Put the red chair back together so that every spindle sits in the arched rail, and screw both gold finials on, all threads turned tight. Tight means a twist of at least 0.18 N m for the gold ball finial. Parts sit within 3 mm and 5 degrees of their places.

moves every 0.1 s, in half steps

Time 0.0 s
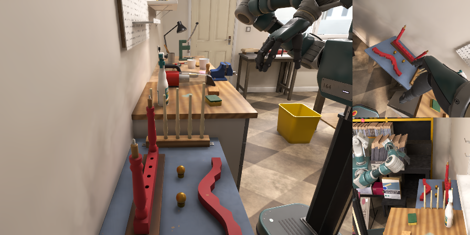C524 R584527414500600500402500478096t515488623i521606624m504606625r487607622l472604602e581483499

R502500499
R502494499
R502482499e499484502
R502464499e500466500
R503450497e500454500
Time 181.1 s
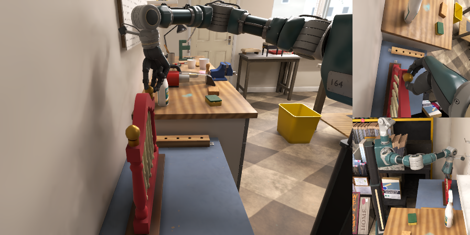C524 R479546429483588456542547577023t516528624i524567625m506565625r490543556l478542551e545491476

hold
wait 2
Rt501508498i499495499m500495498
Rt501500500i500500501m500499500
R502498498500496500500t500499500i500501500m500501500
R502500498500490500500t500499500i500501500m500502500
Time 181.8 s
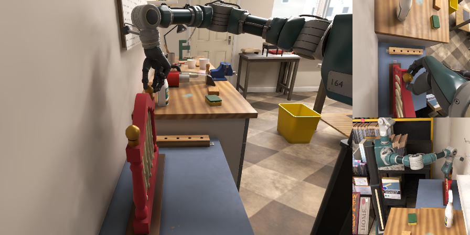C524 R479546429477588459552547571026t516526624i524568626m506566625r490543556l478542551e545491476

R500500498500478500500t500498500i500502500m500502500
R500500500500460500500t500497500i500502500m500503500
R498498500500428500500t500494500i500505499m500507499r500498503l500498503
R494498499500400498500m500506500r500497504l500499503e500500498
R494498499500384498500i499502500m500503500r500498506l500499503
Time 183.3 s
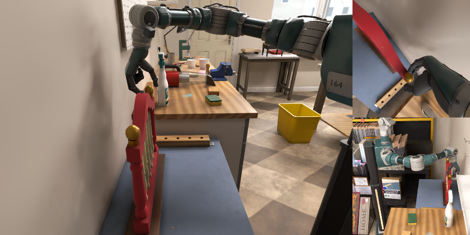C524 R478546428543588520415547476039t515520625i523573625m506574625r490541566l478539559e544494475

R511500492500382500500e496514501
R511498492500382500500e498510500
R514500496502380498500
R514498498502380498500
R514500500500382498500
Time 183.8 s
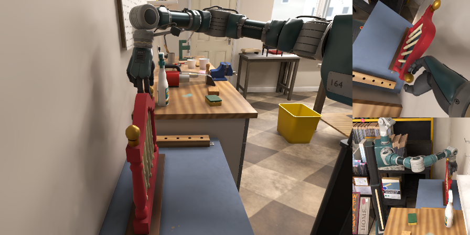C524 R479547428504588548479547414039t515520625i523573625m506574625r490541566l479539560e544496475

R512498502500382500500e500506502
R513500504500382500500e498506500
R511498504500382500500e498506500
R509500507502382498500e498506498
R505498507502380498500e497502496
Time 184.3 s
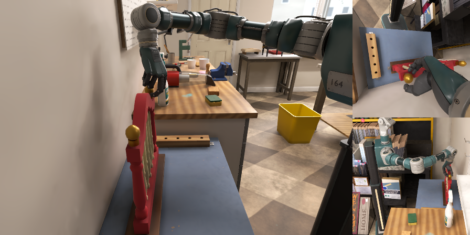C524 R480547428458588523570547446039t515520625i523573625m506574625r490541566l479539560e544498476

R505498507502380498500e498506498
R503498508500382498500e500502500
R501500508500390500500
R501498504500428500500
R502498500502470500500
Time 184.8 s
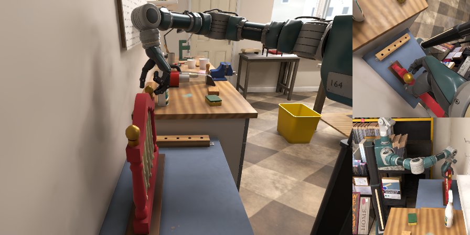C524 R480547429456588481585548521039t515520625i523573625m506574625r490541566l479539560e544499476

hold
R504498497500500500500
Rt500503500i500497500m500497500
R504498499500502500500t500506500i500495500m500495500
Ri500495500m500495500
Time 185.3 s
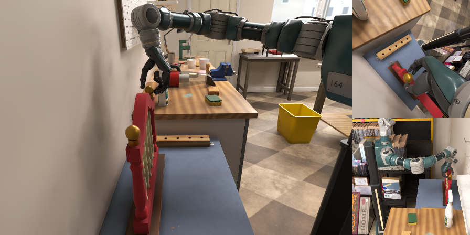C524 R480546429457588479584547526033t515523625i523571625m506571625r490541566l479539560e544499476

R504500497500504500500t500505500i500495500m500495500
R504500497500506500500t500505500i500495500m500495500
R504498497500508500500t499500500i500500499m500495500
R502498498500510500500i500501500m500495500
R501500496500518502500t501514496i499493498m500495498r500500499l500500499
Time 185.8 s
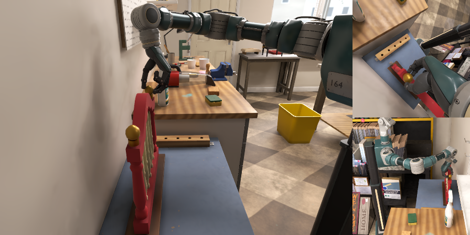C524 R480546429456588482586547521027t515525625i524568625m506565626r490541566l479539560e544499476

R503500495500532502500t503527491i498486497m500490495r500500497l500500497
R503498493500556502500t503528490i498486496m500489494
R503498491500578500500t504525492m500490496r500500497l501500497e497496496
R502498489500596500500r500500497l501501497e500496498
R500498490498606502500m499489495e500498500
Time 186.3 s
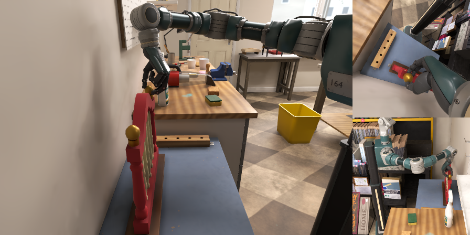C524 R480546428453588508584547474023t514528624i524566625m506565625r490540562l479539556e544498476

R498500490498612502500t505525491m499488495r500500497l500500498e500500500
R496500490498614502500t505526491l500500498e500494498
R497500492500614502500t506528490i498486496m500487495r500501497l500500498
R495498495500614502500t506531488i498484495m500486494l500501498
R493498497500614502500t507533486i498483494m500484493r500501498
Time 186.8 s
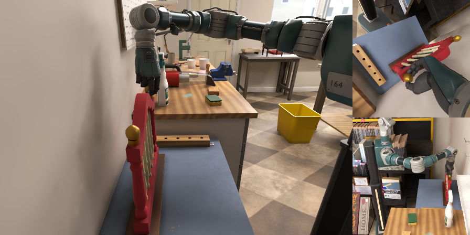C524 R479546427480588544524547415022t514528624i524566625m506565625r490541558l479540552e543497475

R494500499498616502500l500501499e500494500
R496500501500616502500r499501499l500501499
R496500503500614502500
R499500504500614500500e502492500
R499500506500614500500
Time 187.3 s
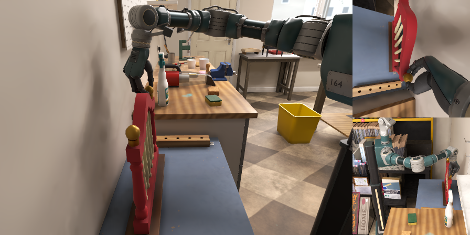C524 R478546428526588539440546435022t513529624i525566625m507566625r490542556l478541551e544495475

R501500506500614500500
R503500508502614502500e502492500
R505500507502614500500t508532487m498483492r500501499e502488498
R507500507502606500500e499490496
R507500503500568500500
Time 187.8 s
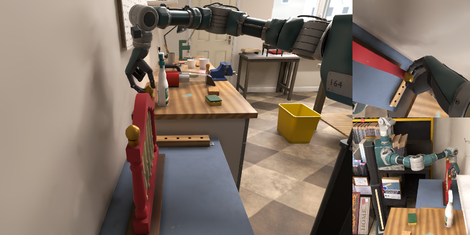C524 R478547429547588499413547515022t514529624i524566625m505565625r490543556l478541551e545493475

R506500499500528500500
hold
hold
R506500499502532500500
R509500503502564500500
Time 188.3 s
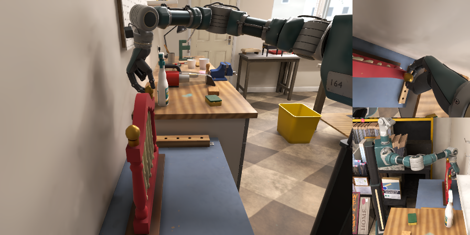C524 R478547429546588492416546527022t514529624i524566625m505565625r490543556l478541551e545493475

R511500504500582500500e500496500
R511500502500578500500t508532487i497481494e502492500
R508500501500550500500e500500500
R506500497502520498500e497502496
hold
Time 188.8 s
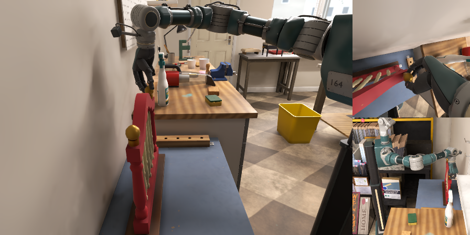C524 R478547429534588468444547568022t515529624i524567625m505565625r490543556l478541551e545492476

hold
R508500499500532500500
R510500500500564500500
R512500500500580500500
R512500498500578500500e500496498
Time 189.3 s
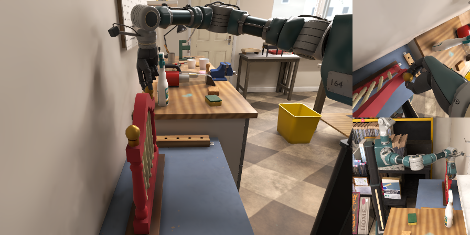C524 R479547429521588458472547584022t515529624i524567625m505565625r490543556l478541551e545492476

R510500496500552500500
hold
hold
hold
R508500497500532498500
